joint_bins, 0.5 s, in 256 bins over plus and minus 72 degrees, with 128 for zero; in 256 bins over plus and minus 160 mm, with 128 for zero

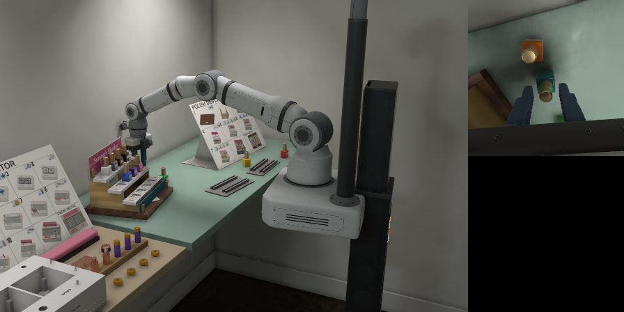R joints 15 70 48 0 63 2, 771 -185 65, 0 0 -100, -29 -96 0, 34. Torso joints 570. Camera -242 1734 807, 29 -90 -31, -95 -31 1

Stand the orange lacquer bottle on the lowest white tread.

128 129 128 128 127 128 30 128
